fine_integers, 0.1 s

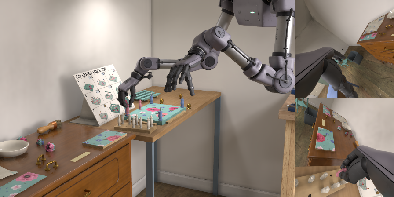R 565 -292 129, 1 0 -100, 97 26 1, 7, tips 15 34 124, 21 57 126, 5 56 125, -12 42 56, -28 39 51. L 467 288 316, 12 33 -93, -88 -40 -26, 96, tips 15 12 123, 26 -105 124, 5 -106 125, -16 -106 122, -40 -102 103. Base. Camera 866 1571 604, -21 -95 -23, -98 22 -1
56529,-29228,12911,19081,24898,62,734,1500,3389,12423,2127,5672,12576,500,5575,12495,-1171,4217,5564,-2753,3914,5107,46654,28794,31596,-23684,14629,1059,9600,1503,1200,12308,2592,-10544,12443,500,-10620,12530,-1612,-10634,12168,-3972,-10202,10318,0,0,0

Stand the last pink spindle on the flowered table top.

52191,-31650,14211,20093,24189,1,0,1669,4579,12046,2030,4905,12296,500,5087,12254,-1159,4221,5549,-2730,3923,5095,46553,28788,31557,-23679,14626,1074,9600,1500,1195,12309,2592,-10541,12444,500,-10617,12530,-1612,-10633,12168,-3972,-10201,10319,4,-6,-2
